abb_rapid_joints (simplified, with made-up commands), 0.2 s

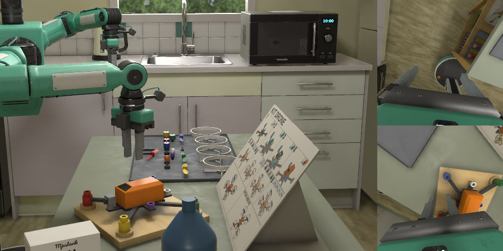R joints 90 105 -89 110 -90 91 -33, 360 -631 920, 0 0 -100, 61 -79 0, 30. L joints 107 65 -90 130 106 -97 66, 417 276 1023, 0 0 -100, 0 -100 0, 110. Torso joints 565. Base. Camera 158 -2013 1341, 24 94 -24, 97 -25 -1
T_ROB_R: MoveAbsJ [89.7,104.7,-89.1,109.6,-90.0,90.6,-32.9], v10, fine, tool0;
T_ROB_R: g_MoveTo 30.4;
T_ROB_L: MoveAbsJ [107.0,65.0,-89.7,130.0,105.7,-97.3,66.1], v10, fine, tool0;
T_ROB_L: g_MoveTo 110.0;
Set_torso [565.2];
Set_base [0.0,0.0,0.0];

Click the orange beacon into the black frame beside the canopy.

T_ROB_R: MoveAbsJ [89.9,100.0,-89.3,112.9,-89.5,90.7,-29.3], v300, fine, tool0;
T_ROB_L: MoveAbsJ [107.0,65.0,-89.8,130.0,105.7,-97.2,66.1], v10, fine, tool0;
Set_base [-0.1,0.2,0.0];
